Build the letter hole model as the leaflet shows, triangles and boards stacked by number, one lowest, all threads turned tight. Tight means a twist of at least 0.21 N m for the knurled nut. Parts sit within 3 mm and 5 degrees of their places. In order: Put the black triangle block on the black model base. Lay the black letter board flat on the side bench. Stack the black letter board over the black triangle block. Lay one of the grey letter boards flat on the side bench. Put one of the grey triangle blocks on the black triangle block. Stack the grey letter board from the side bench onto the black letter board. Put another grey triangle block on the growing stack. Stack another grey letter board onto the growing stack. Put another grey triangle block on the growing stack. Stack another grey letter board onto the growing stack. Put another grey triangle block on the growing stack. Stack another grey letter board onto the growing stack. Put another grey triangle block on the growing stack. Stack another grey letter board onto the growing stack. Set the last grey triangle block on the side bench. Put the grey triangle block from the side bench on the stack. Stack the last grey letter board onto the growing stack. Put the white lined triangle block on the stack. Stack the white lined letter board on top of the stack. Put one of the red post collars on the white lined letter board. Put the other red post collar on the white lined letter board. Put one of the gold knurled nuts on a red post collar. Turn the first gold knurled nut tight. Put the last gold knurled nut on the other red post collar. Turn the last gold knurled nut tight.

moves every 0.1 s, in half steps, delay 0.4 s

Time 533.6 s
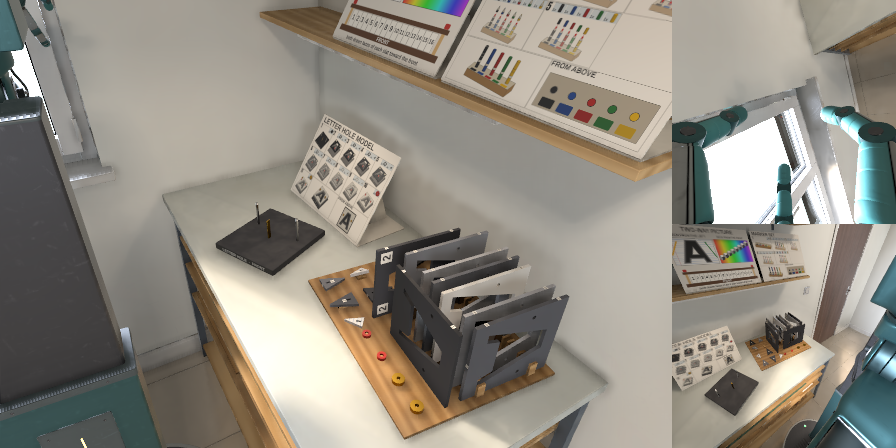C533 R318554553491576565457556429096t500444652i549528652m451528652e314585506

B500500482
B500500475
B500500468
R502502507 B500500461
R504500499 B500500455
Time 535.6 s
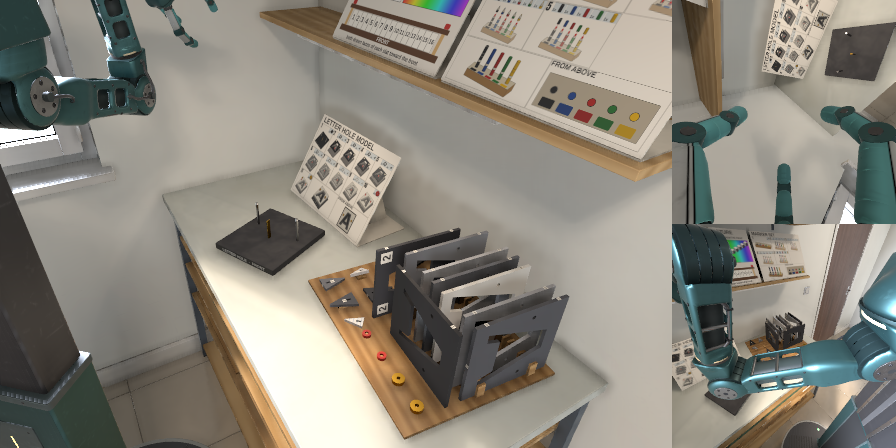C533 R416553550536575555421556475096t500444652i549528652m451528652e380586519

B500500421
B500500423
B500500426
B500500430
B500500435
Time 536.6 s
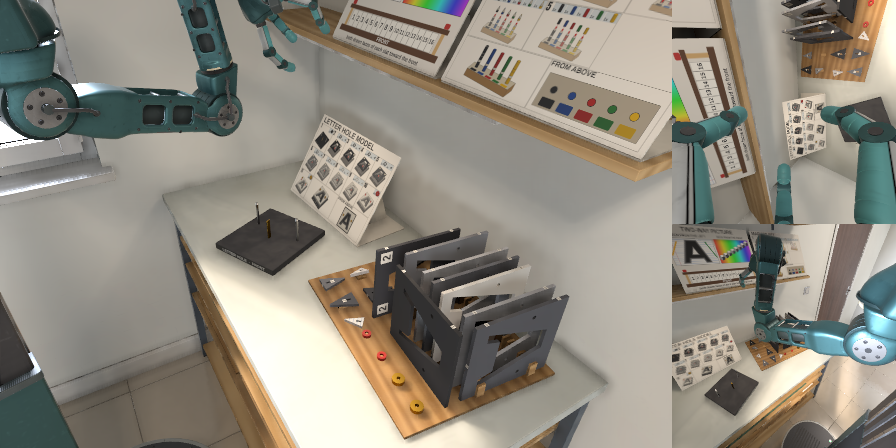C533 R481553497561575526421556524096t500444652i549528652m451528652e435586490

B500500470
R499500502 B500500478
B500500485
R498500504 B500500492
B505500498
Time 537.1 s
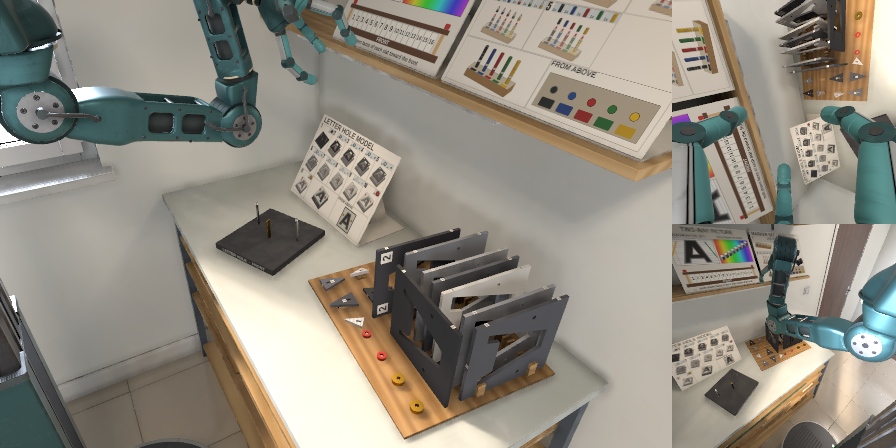C533 R492553478564575516425556536096t500444652i549528652m451528652e445586478

B517500501
B530500501
B538500501
B534500501
R509504504 B521500501
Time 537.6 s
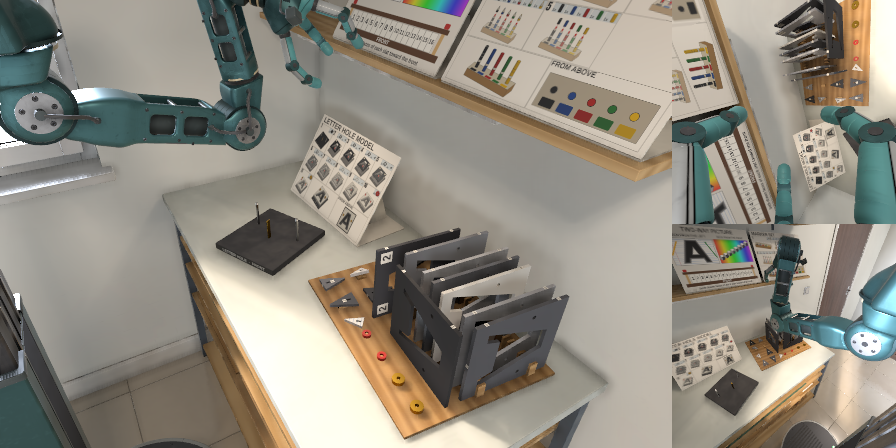C533 R494553474564575514426556538096t500444652i549528652m451528652e447586476

hold
hold
hold
hold
hold
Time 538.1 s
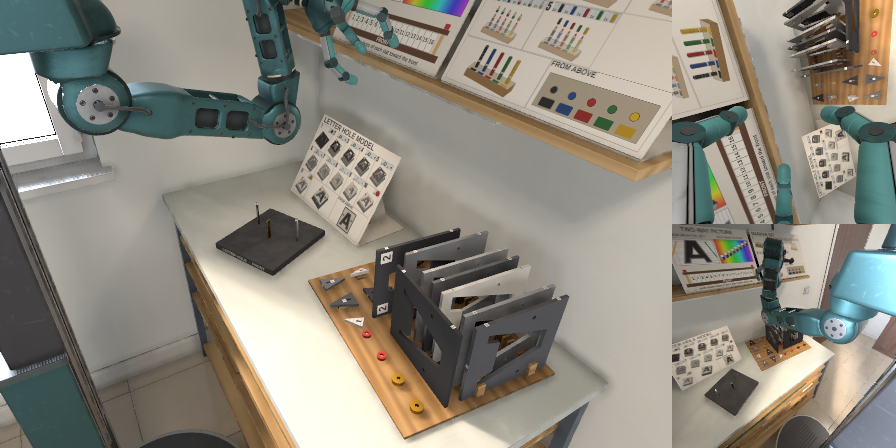C533 R511555485563576514426555538096t500444652i549528652m451528652e461586484

hold
hold
hold
hold
hold
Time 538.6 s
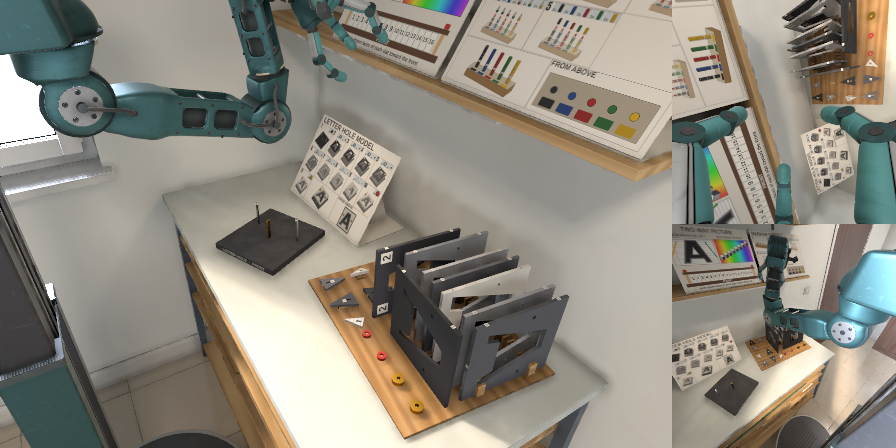C533 R506553482564575514426556538096t500444652i549528652m451528652e460586484

R498502499
R507510503e500508500
R507518503e500514500
R502524501e500522500
R496528498e500530500
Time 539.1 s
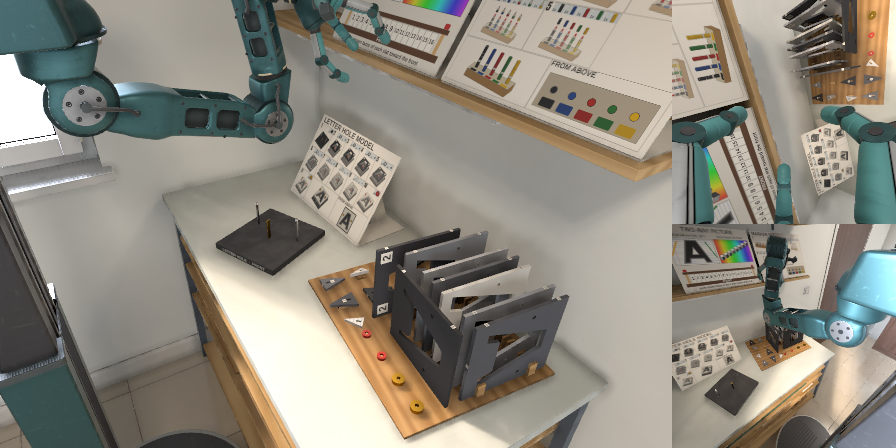C533 R506553482564575514426556538096t500444652i549528652m451528652e461586484

R496534498e500536500
R498540499e500542500
R502550501e498548499
R504554502e496552498
R502544501e500542500
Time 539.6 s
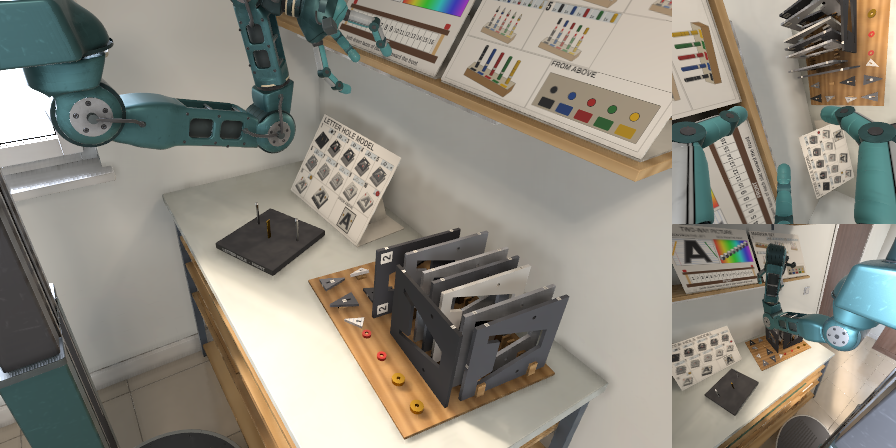C533 R507559483564575514426556538096t500444652i549528652m451528652e460591484

R498540499e500540500
R496538498e500540500
R498536499e500538500
R500540500e500538500
R502540501e500538500
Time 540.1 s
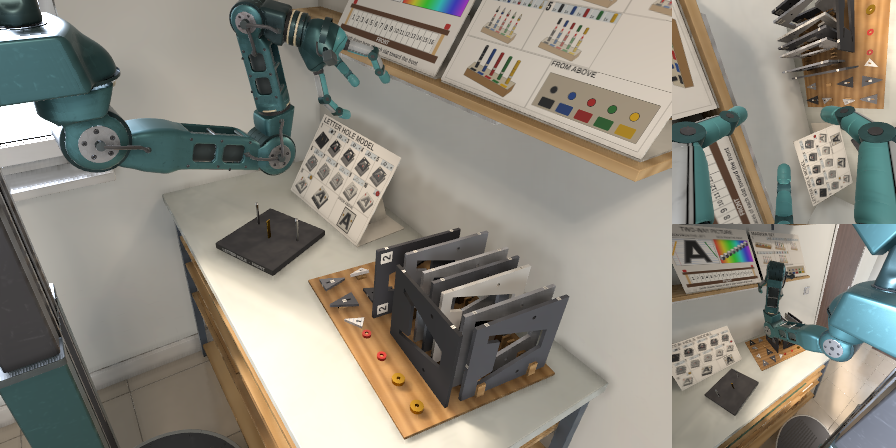C533 R507572483564575514426556538096t500444652i549528652m451528652e460603483

R502538501e500538500
R500536500e500536500
R498538499e500538500
R498538499e500538500
R500538500e500538500
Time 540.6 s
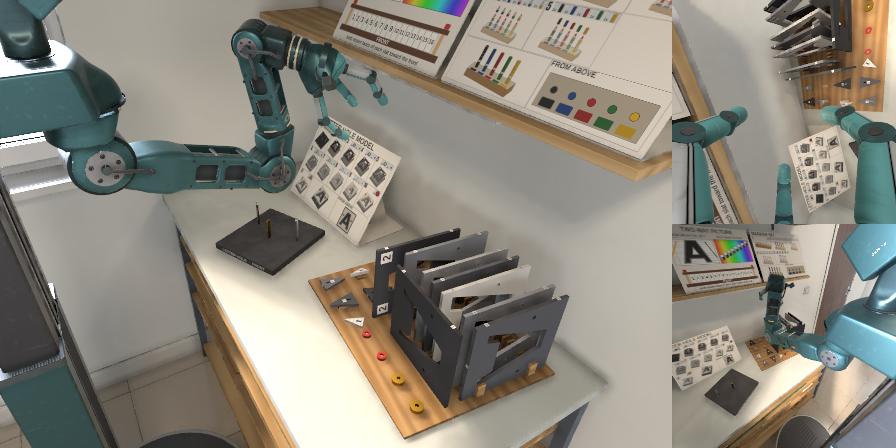C533 R507583483564575514426556538096t500444652i549528652m451528652e460614483

R502538501e500538500
R502536501e502536501
R500538500e502538501
R498544499e500544500
R500544500e500544500
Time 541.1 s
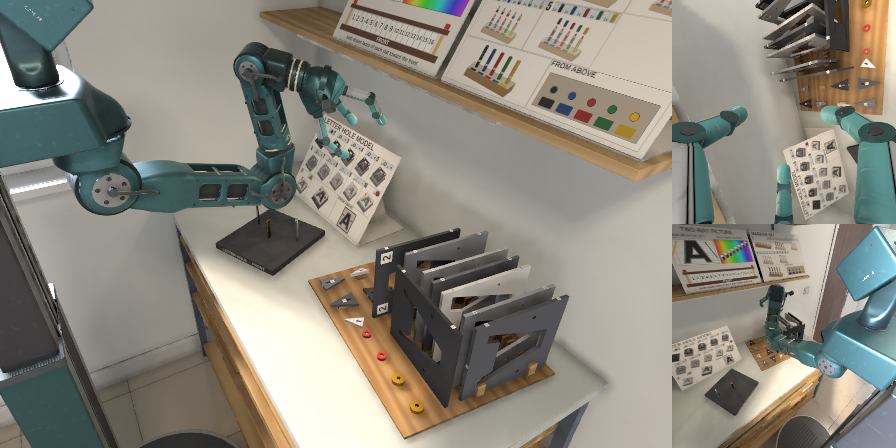C533 R507593483564575514426556538096t500444652i549528652m451528652e460624483

R500544500e500544500
R500544500e500544500
R500544500e500544500
R500544500e500544500
R500542500e500542500
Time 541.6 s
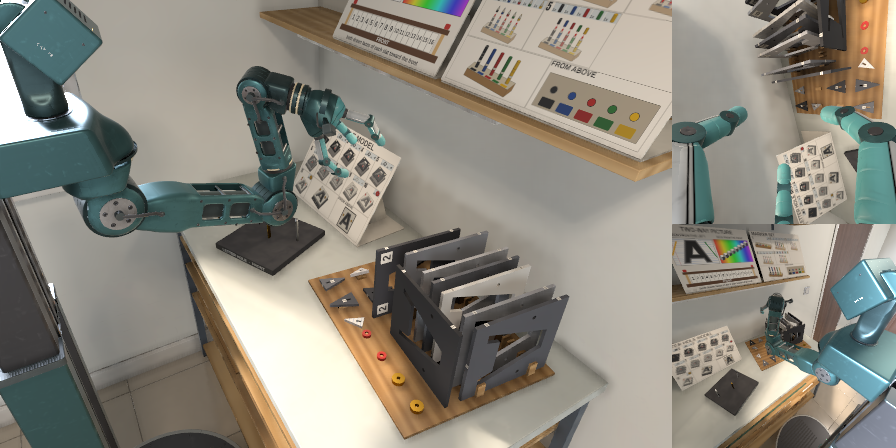C533 R507604483564575514426556538096t500444652i549528652m451528652e460635483

R500542500e500542500
R500540500e500540500
R500538500e500538500
R500538500e500536500
R500540500e500540500
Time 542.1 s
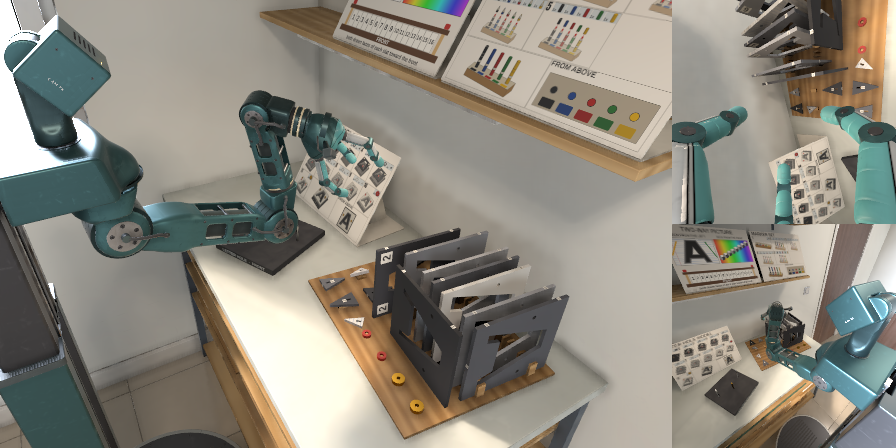C533 R507616483564575514426556538096t500444652i549528652m451528652e460647483

R500540500e500540500
R500538500e500538500
R500538500e500538500
R500538500e500538500
R500534500e502534501
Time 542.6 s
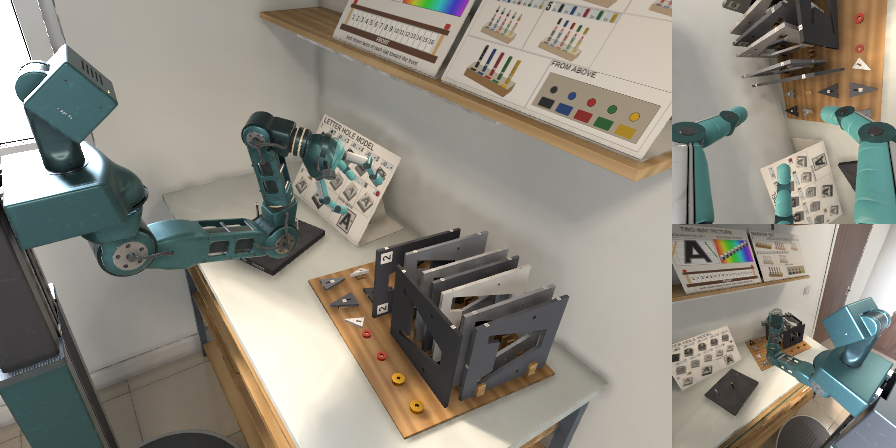C533 R507628483564575514426556538096t500444652i549528652m451528652e460660483

R500528500e504528502
R498520499e504520502
R498512499
R500506500
hold
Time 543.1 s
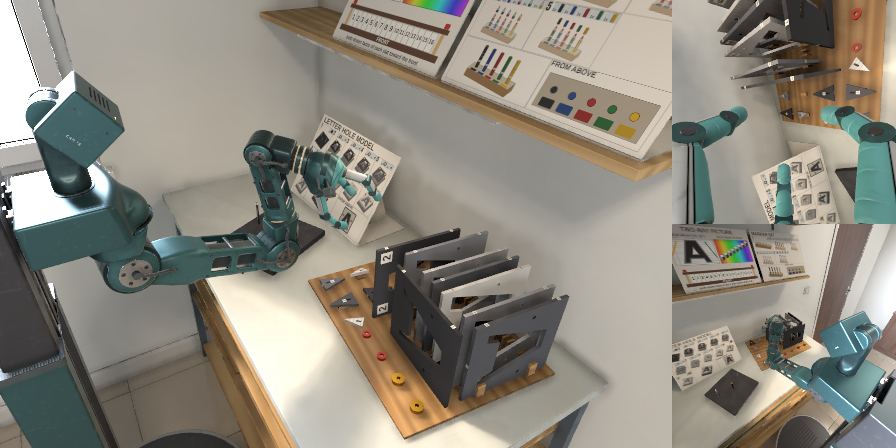C533 R507637483564575514426556538096t500444652i549528652m451528652e460668483

hold
hold
R518516514497500507500
R540532533493500515500
R562554552491500520500
R575572562490498522500
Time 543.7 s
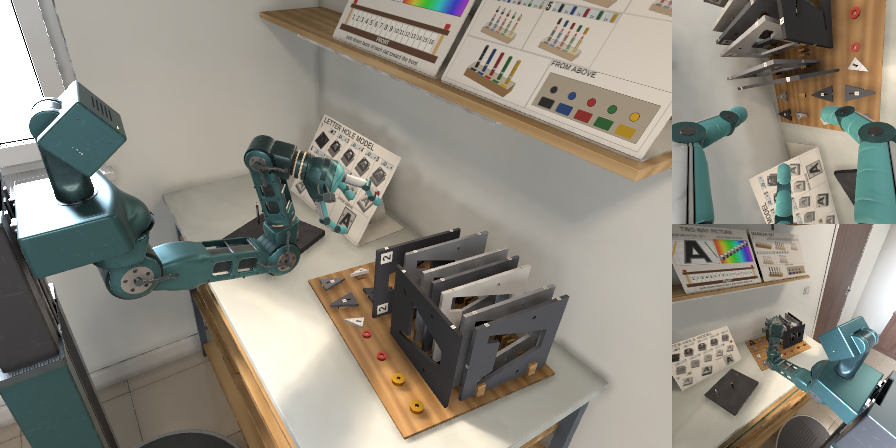C533 R507639483564575514426556538096t500444652i549528652m451528652e460671484

R579584568492498523500
R577588567494498519500
R574590566497496516500
R569594566501494513500
R568596563506494511500
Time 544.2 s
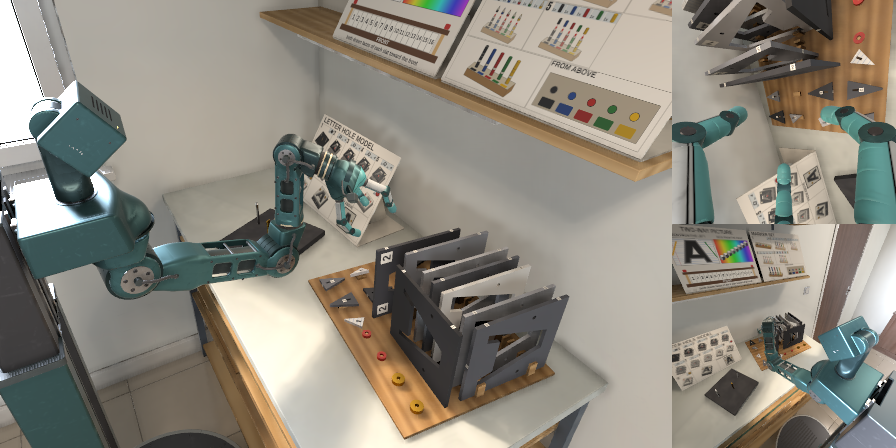C533 R518650492553584509419547534096t500444652i549528652m451528652e460673483

R563598559509496510500
R556590547512498508500
R546578534513498506500
R535560520512500503500
R524542511510500502500
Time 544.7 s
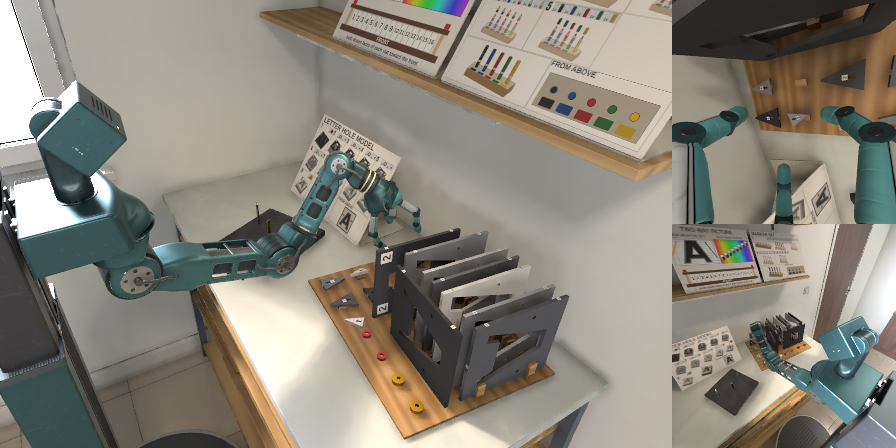C533 R537675510538592508411534530096t500444652i549528652m451528652e460673483

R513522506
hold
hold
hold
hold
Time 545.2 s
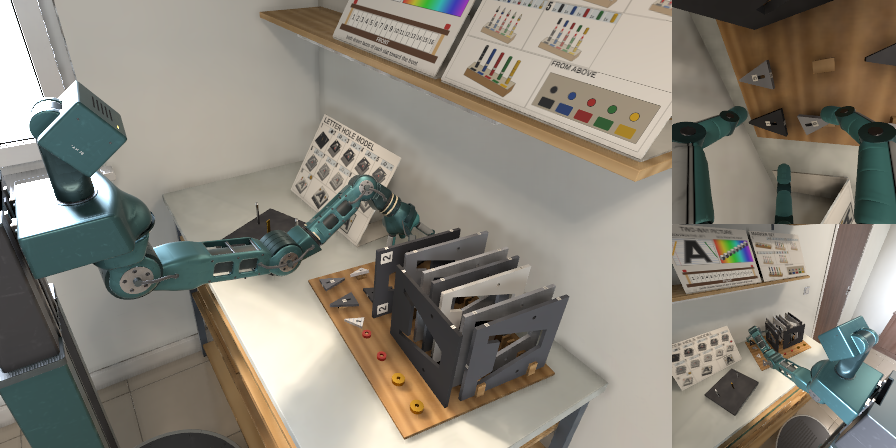C533 R548694519532593517409525532096t500444652i549528652m451528652e462670482

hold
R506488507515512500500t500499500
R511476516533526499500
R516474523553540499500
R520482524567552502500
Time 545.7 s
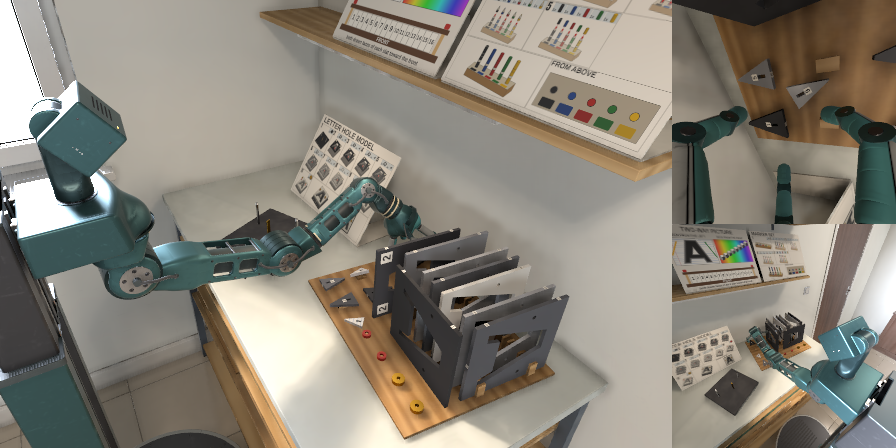C533 R548695519532593518409525532096t500444652i549528652m451528652e462670481

R523490521572560506500
R524496520575562509500
R525498518577560510500
R526498516577560510500
R522496514576560512500
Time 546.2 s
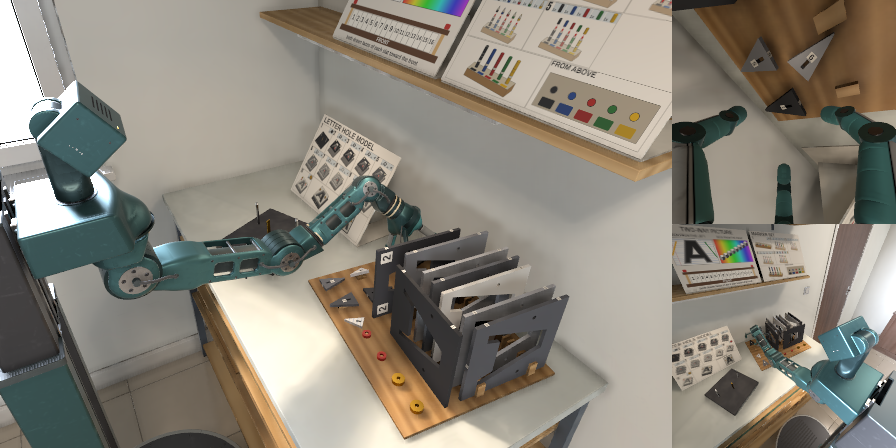C533 R552690524539583540422507562097t500443652i549528652m451528652e463669480

R520496513577560515500
R517496510578560517500
R514496508578560522500
R510494507577560523500
R506494505576560525500
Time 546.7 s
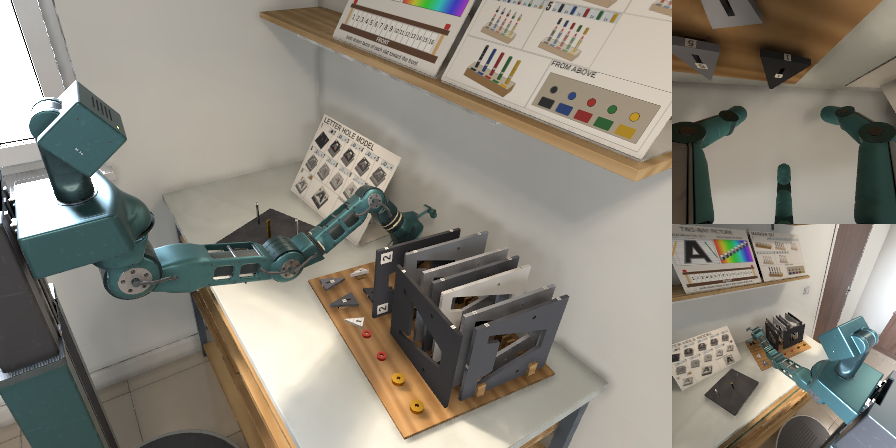C533 R559688530562551559467448579097t500443652i549528652m451528652e464672478

R501496503577560530500
R498498499576560532500
R495502496574560535500
R492506494572560539500
R485508493572560541500
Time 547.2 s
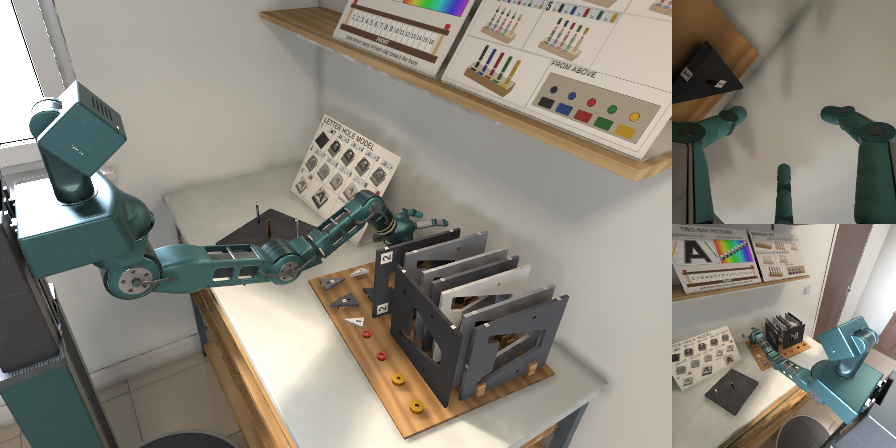C533 R563686531587527542520404520097t500443652i549528652m451528652e462674479

R480508496568562544500
R476508496566560545500
R476506496565560546500
R475510493562562547500
R472508494559562548500
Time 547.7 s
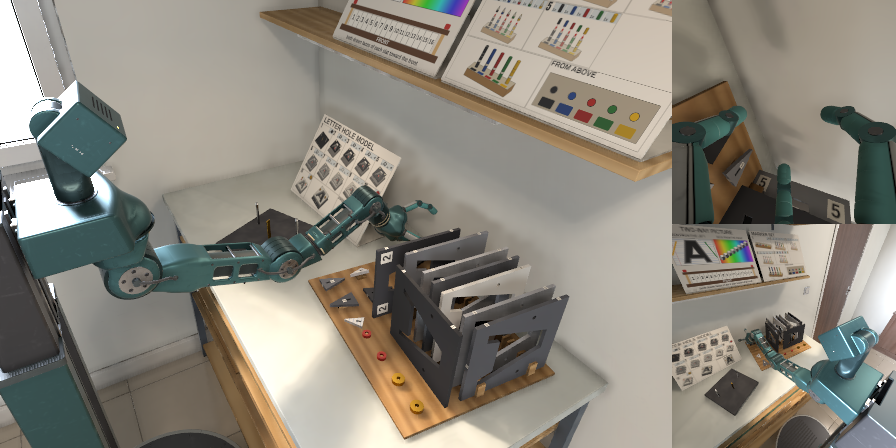C533 R560688530590542512540430441097t500443652i549528652m451528652e462673480

R469510495559562550500
R471510496556562551500
R475512498549554548500
R480512500541546540500
R485510500530536531500
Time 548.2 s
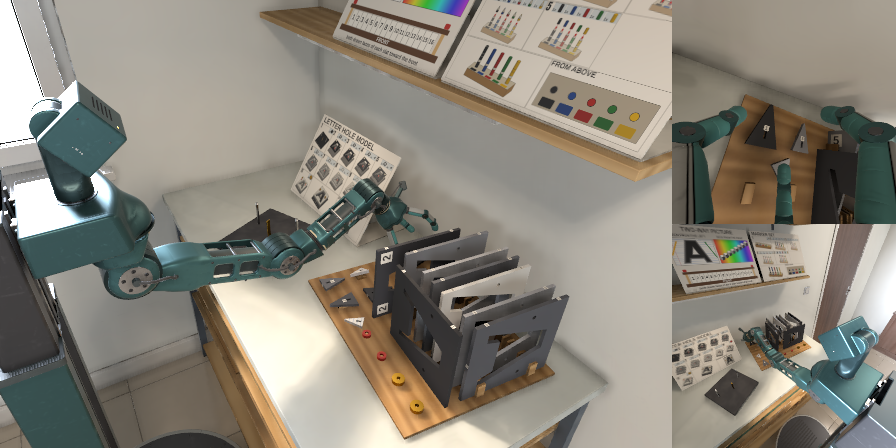C533 R553691528569572499515485402097t500443652i549528652m451528652e463670479

R488506501521526521500
R495502502510512511500
R497500501503504503500
R500498500
hold
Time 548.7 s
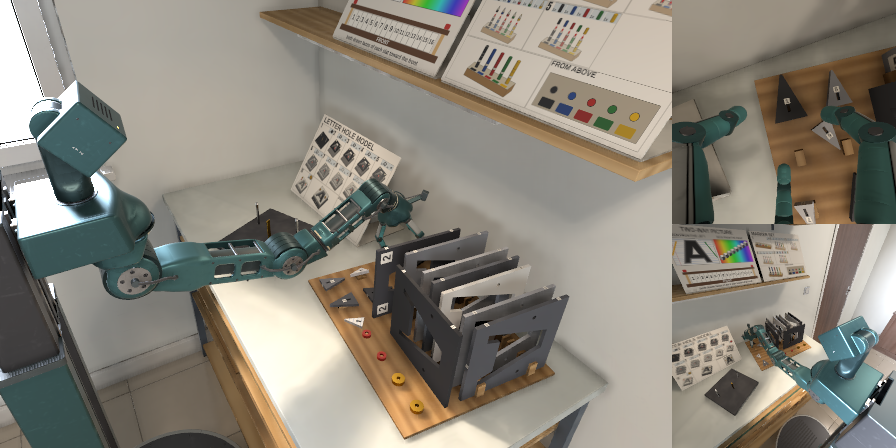C533 R546694528536593509467522408097t500443652i549528652m451528652e466668477

Rt500513500i501501500m509495500
Rt500524500m515491501
Rt500524500m512493502
Rt500516500m512493502
Rm512493501
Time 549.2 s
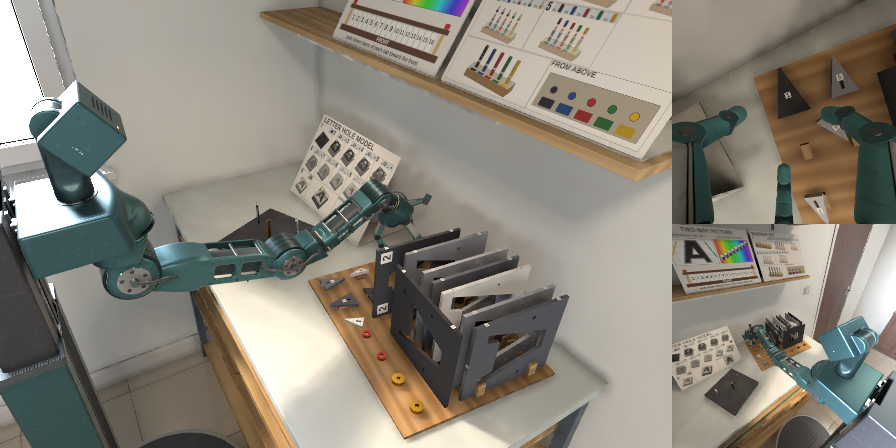C533 R545694528533594511460525412097t500443652i549528652m451528652e466668477

Rm514492500
Rm515492498
Rm512493498
hold
hold
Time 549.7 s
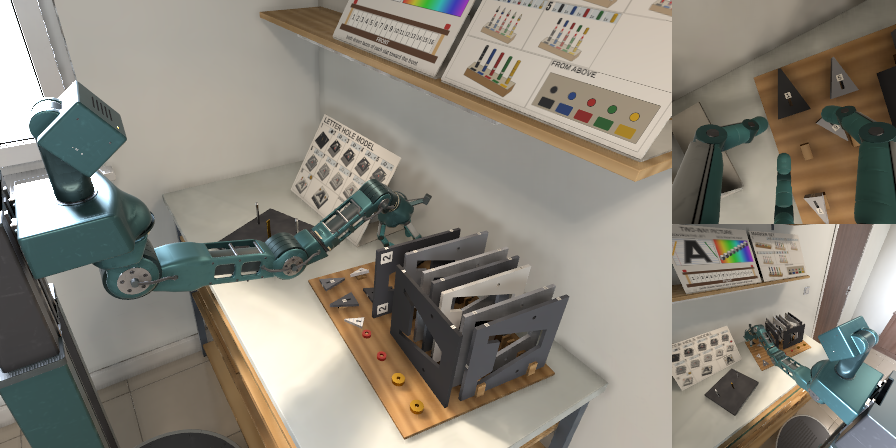C533 R545694528533594511460525412066t500470652i550529652m469518655e466668477

hold
R506516501
R514532502
R518540504
R517538506502500501500
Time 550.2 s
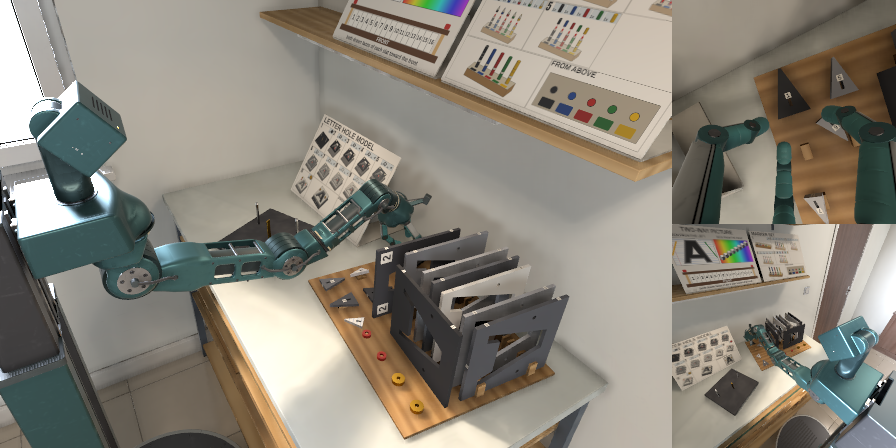C533 R545694528533594511460525412053t500471652i550529652m484509653e466668477

R511536505
R507532503
R504524502
R504514502
R502512501
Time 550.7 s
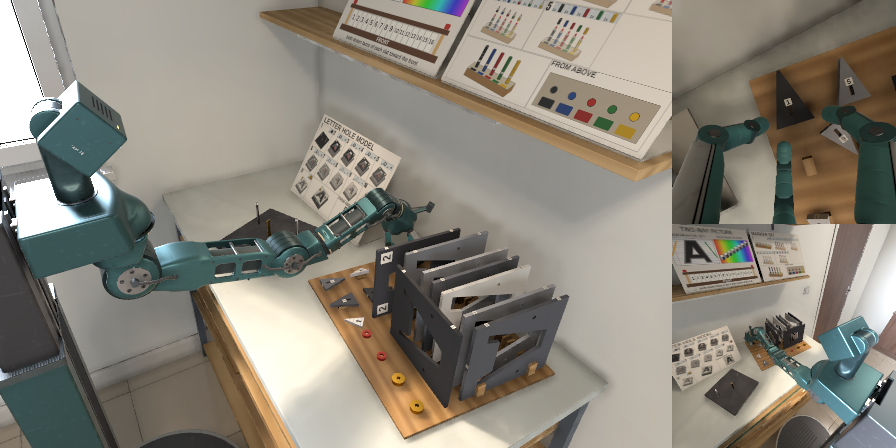C533 R549702529532594512460525412053t500471652i550529652m485509652e466666476

R502508501
R500508500
Rm498501501
Rm496502502
Rm494503503
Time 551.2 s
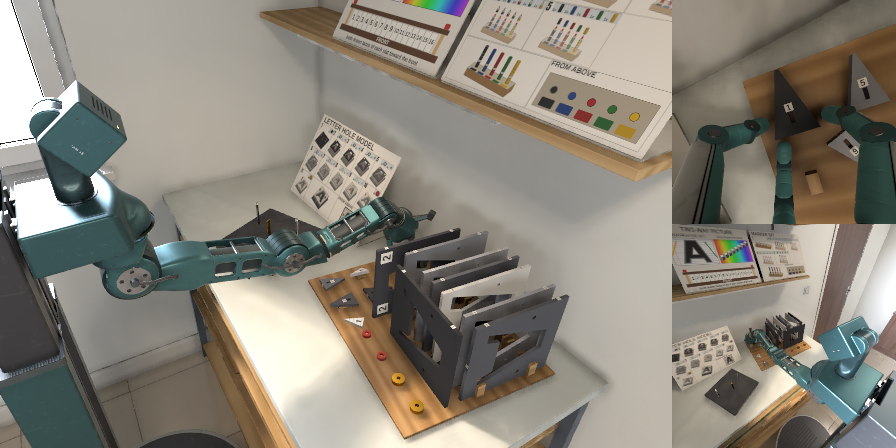C533 R550708530532594512460525412053t500471652i550529652m485509652e467666476

Rm492504503
Rt500506500i495497500m495503503
Rt500505502i491495500m504498500
Rt500505502i491495500m506497499
Rt500506501i492495500
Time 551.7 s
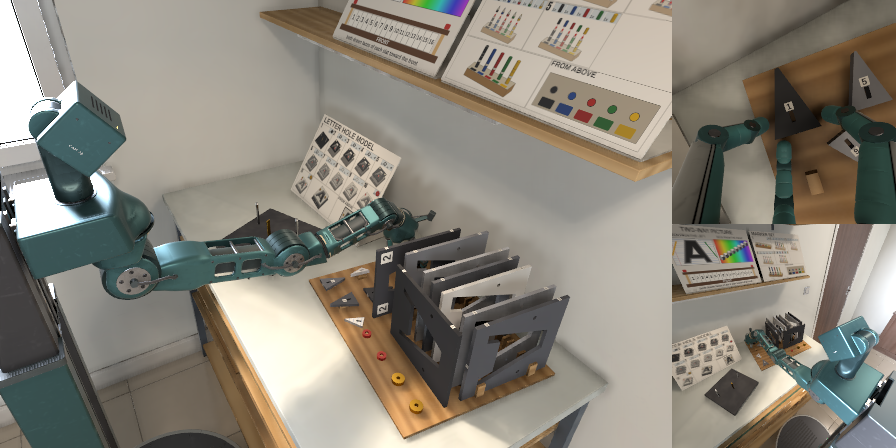C533 R550708530533594512460525412052t500471652i550529652m486508652e467666476

Rt500508499i494497500m503498499
Rt500508499i492496500m502499499
Rt500509499i492495499m502499499
Rt500509499i491495499m503498499
Rt500511497i490494499m504498499
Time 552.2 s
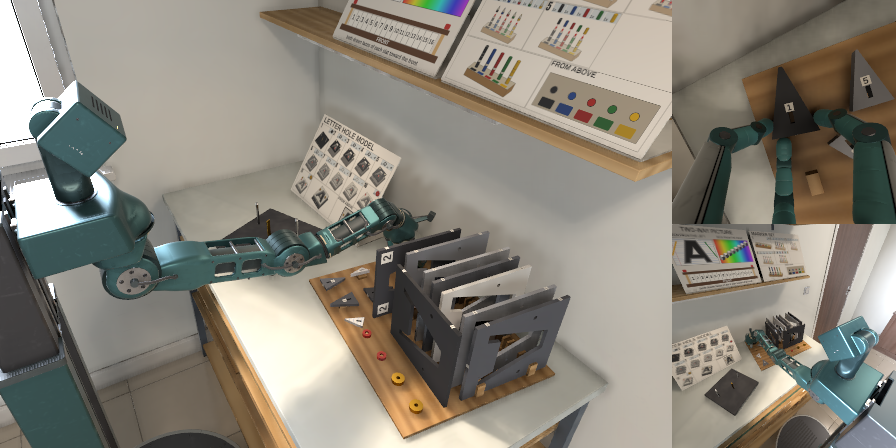C533 R550709530532594512460525412036t500479654i541524653m491505651e467666476

Rt500515494
Rt500517492
hold
Rt500507496i494497499
Rt500509495
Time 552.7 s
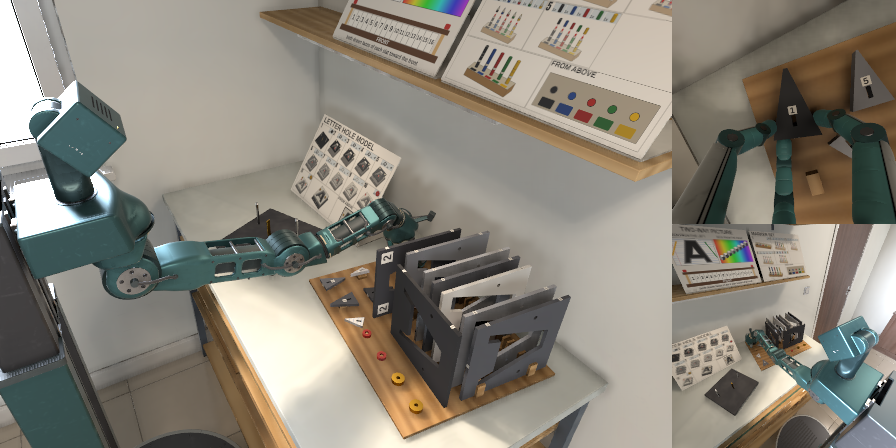C533 R550708530532594512460525412034t500482656i541524653m491505651e467666476

Rt500512494
R500496500t500515492
R500486500t500516491
R498474499t500515492i493496499m504498498
R495466498
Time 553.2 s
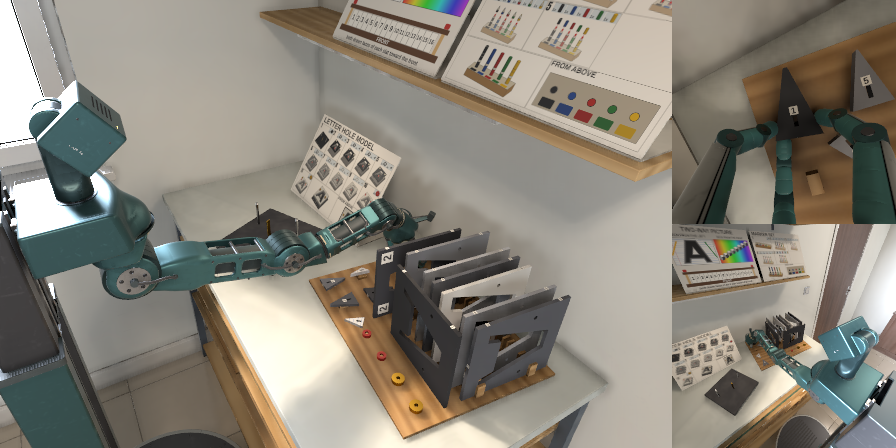C533 R550708530532594512460525412034t500484654i543525653m491505651e467666476

R490464498
R488466497
R490474498
hold
hold
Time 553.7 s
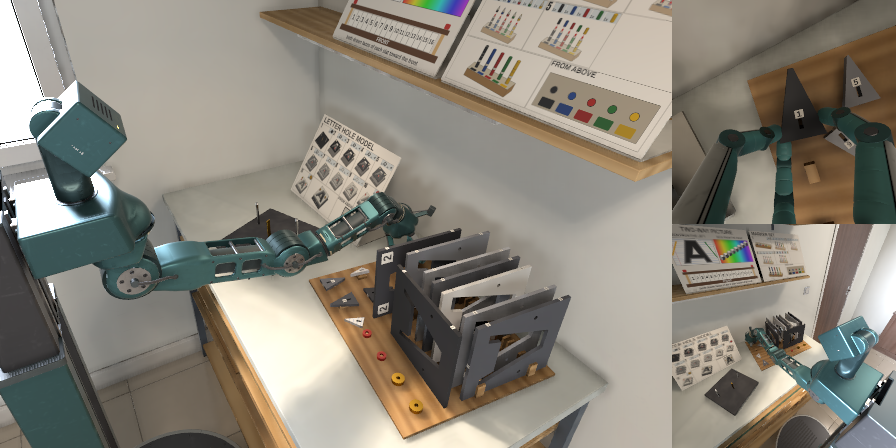C533 R549703529532594512460525412034t500490651i546526653m489506653e467666476

hold
hold
R500496500
R500486500e502488501
R500474500e500474500
R501462498e500460500
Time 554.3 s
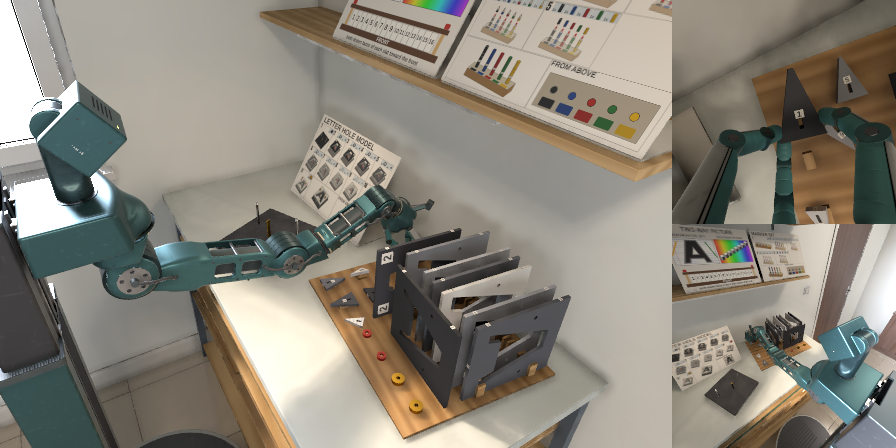C533 R548699529532594512460525412034t500490651i546526653m489506653e466667476

R501452498e500452500
R500444500e501448503
R500446500e501452503
R500456500e499460502
R500464500e499464502
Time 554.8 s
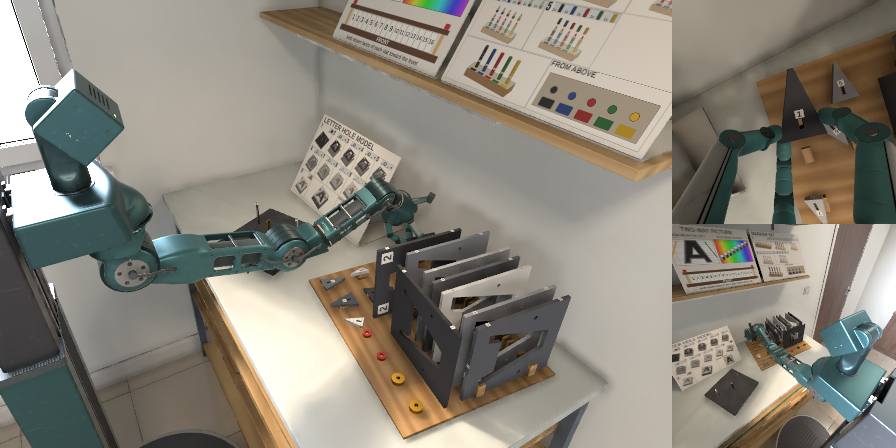C533 R548691529532594512460525412034t500490651i546526653m489506653e466659476

R500462500e499462502
R500460500e499460502
R500462500e499460502
R500460500e499460502
R498462499e499462502
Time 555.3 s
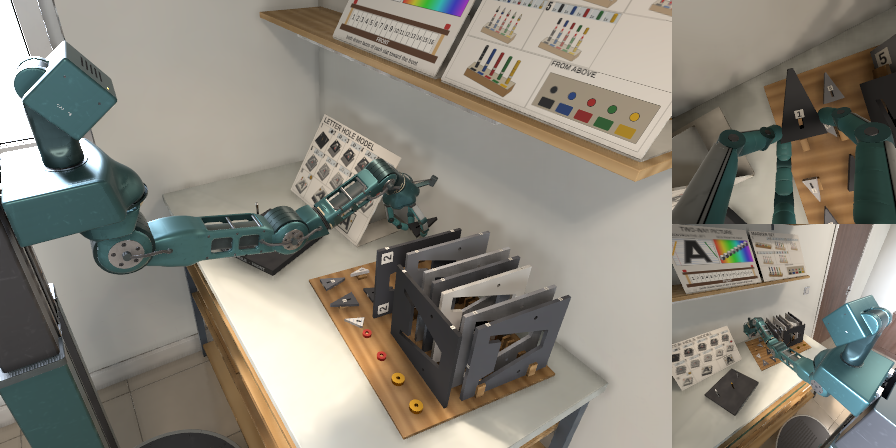C533 R548679529532594512460525412034t500490651i546526653m489506653e467650476

R500458500e499458502
R500458500e499458502
R500458500e499458502
R500464500e497460501
R500470500e497464501
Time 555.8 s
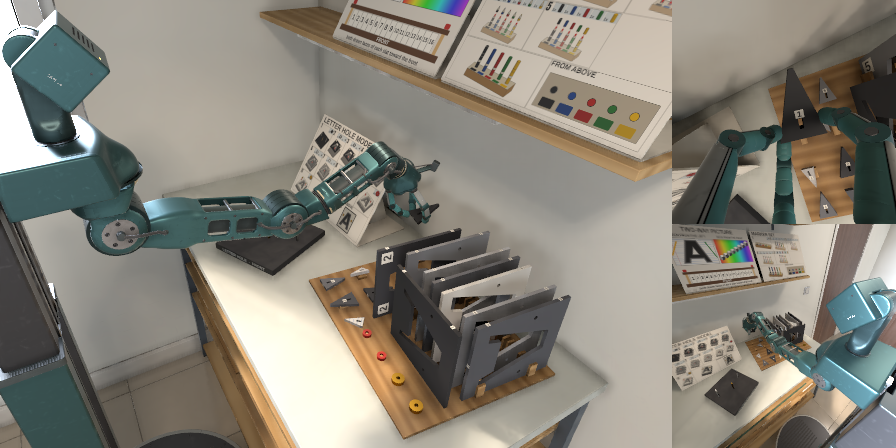C533 R548668529532594512460525412034t500490651i546526653m489506653e467637476

R500482500e497478501
hold
hold
hold
hold
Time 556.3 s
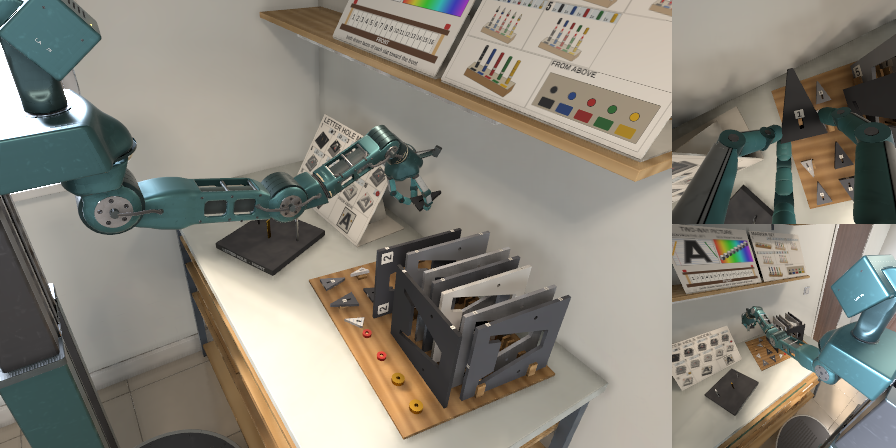C533 R548659529532594512460525412034t500490651i546526653m489506653e466627476

hold
R477506512497496503500
R453516527495492506500
R426526544491486509500
R405530552489484510500
R389532551488482512500
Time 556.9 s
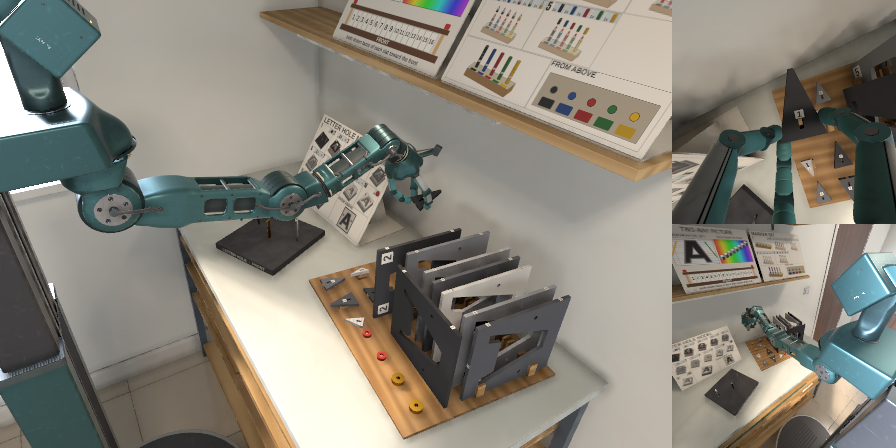C533 R548659529532594512460525412034t500490651i546526653m489506653e466628477

R388530544488482512500
R387528542489482510500
R386528539489482510500
R383526536490482509500
R382524533492482508500
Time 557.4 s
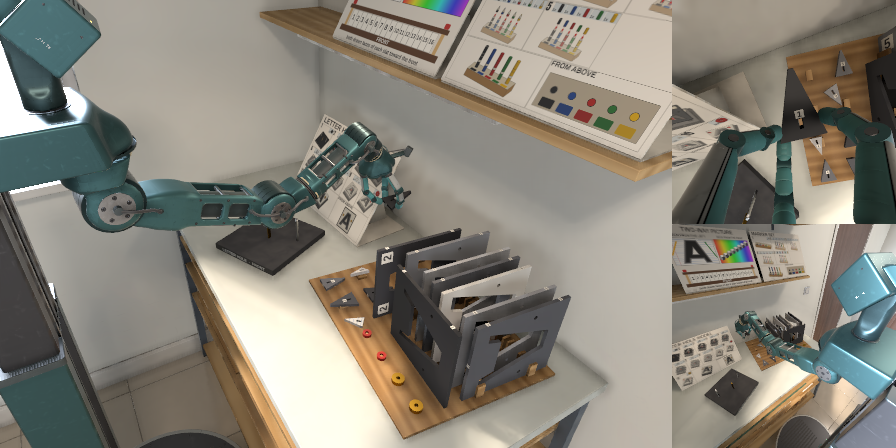C533 R524666540522597507471513405034t500490651i546526653m489506653e456640484

R380522529492480508500
R379522525493480506500
R379520521494480504500
R381518517496480505500
R378516513496480505500
